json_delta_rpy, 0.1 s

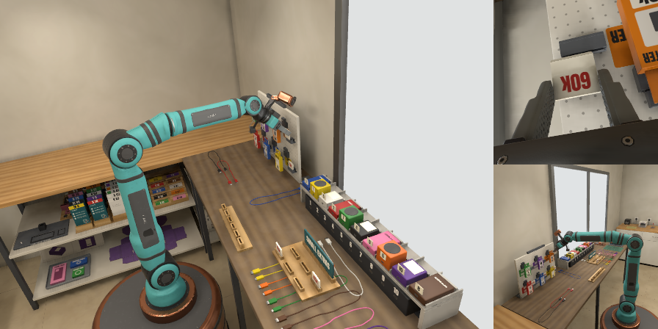R 754 101 1083, 71 -2 -71, 2 100 0, 45. Camera 97 -1264 1759, 28 83 -48, 92 -37 -11

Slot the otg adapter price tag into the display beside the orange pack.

{"arm": {"position": {"x": 0.9, "y": 0.6, "z": 1.0}, "grip": 0.36}}
